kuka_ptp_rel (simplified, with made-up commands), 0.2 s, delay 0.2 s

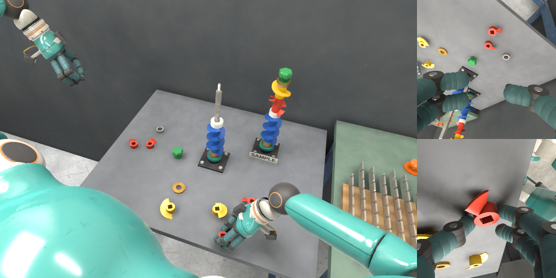R joints 99 80 -87 128 109 -51 -135, 341 -122 21, -27 46 -85, -95 -26 16, 22, tips 0 -21 146, 12 20 148, -12 17 147. L joints 79 132 -50 105 147 -75 -134, 404 419 279, 22 -45 -87, 71 69 -18, 32, tips 0 25 130, 12 -24 131, -12 -24 130. Torso joints 360. Base. Camera 16 -261 763, 59 36 -72, 55 -84 3

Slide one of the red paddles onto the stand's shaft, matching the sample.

R: GRIP(3.8)
R: SET_thumb({thumb_x 0.0, thumb_y -3.3, thumb_z 1.2})
R: SET_index({index_x 0.0, index_y 1.8, index_z 0.9})
R: SET_middle({middle_x 0.0, middle_y 2.3, middle_z 0.8})
L: GRIP(32.8)
